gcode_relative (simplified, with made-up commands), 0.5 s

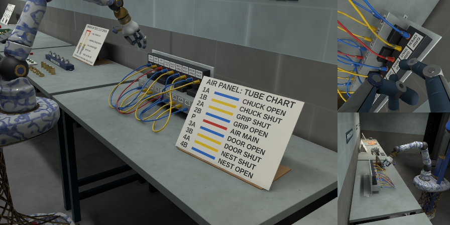R 672 26 303, 52 -1 -86, 86 0 52, 28, tips 0 28 103, 17 9 146, -17 10 146. Base. Camera -236 -1452 609, 56 75 -36, 81 -59 2

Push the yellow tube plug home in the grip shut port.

G91 G1 X-24.5 Y0.8 Z17.1 A0.0 B0.0 C0.0 S39.5
M100 (thumb) 0.0 -55.3 43.4
M100 (index) 10.6 6.8 0.4
M100 (middle) -10.3 6.4 0.0
